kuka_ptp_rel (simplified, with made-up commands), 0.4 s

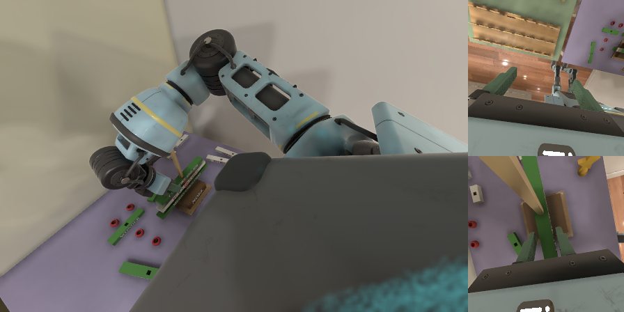R joints 135 29 -126 107 -90 85 163, 472 -241 113, -1 -44 -90, -100 0 1, 38. L joints 23 140 34 89 143 -108 26, 372 344 548, 0 0 -100, 0 -100 0, 110. Torso joints 402. Base. Head -63 45. Camera 153 -72 549, 32 -63 -71, -89 -46 0

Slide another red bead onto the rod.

R: PTP_REL {A1 1.03, A2 -2.87, A3 2.11, A4 -0.76, A5 2.26, A6 2.06, A7 0.35}
L: PTP_REL {A1 -0.01, A2 -0.07, A3 -0.04, A4 -0.01, A5 -0.05, A6 0.00, A7 -0.05}
